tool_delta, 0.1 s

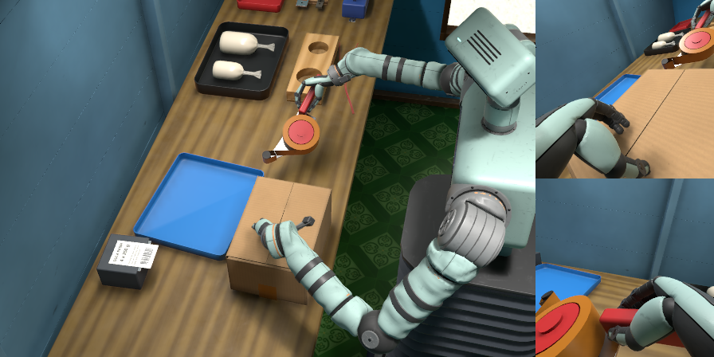R 34 1427 1601, -38 77 -51, -88 -14 45, 16, tips 11 24 104, 17 52 105, 3 54 105. L -58 1426 1116, 21 93 30, 74 5 -67, 49, tips 13 -9 104, 18 -70 106, 4 -70 105. Base. Camera 1585, -4 73 68, 100 5 0

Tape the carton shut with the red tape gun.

R509496480510493476485t508529488i500485494m501490496 L500500503500501500501t500500501i500500500m499500500 B500500500
